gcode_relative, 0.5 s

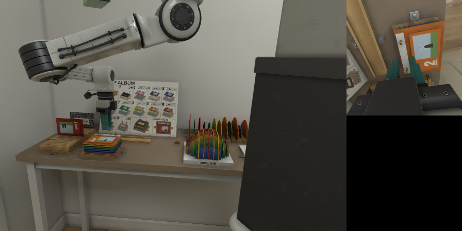R 712 115 77, 0 0 -100, -83 56 0, 26. Base. Camera -215 325 372, 83 -50 -25, -51 -86 4

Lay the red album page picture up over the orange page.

G91 G1 X4.0 Y4.4 Z14.0 A0.0 B0.0 C0.0 S16.1
